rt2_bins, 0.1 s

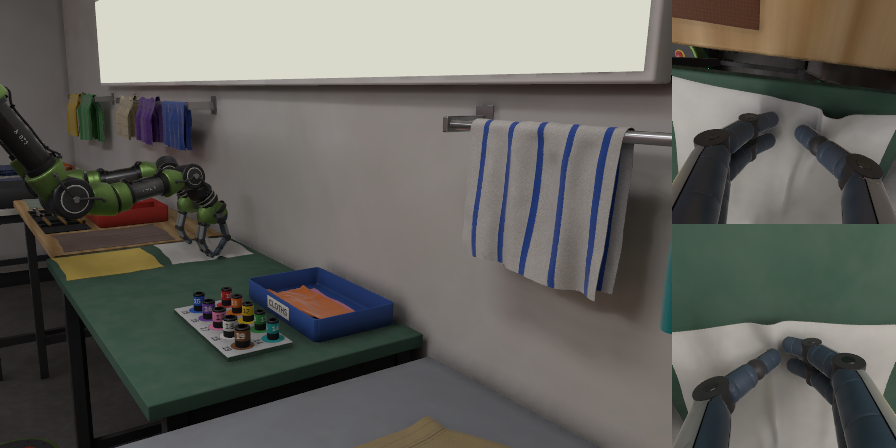R 674 -89 17, -2 0 -100, -100 0 2, 2, tips 0 -11 145, 12 7 146, -12 9 146. L 682 101 18, 0 0 -100, 100 2 0, 16, tips 0 19 146, 12 -14 147, -12 -15 147. Base. Camera 24 -1783 487, 53 82 -21, 84 -54 0

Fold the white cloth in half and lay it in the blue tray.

0 127 129 128 128 128 128 245 128 128 128 128 128 128 128 128 128 125 128 128 128 128 128 224 128 127 128 128 128 128 128 128 128 128 128 128
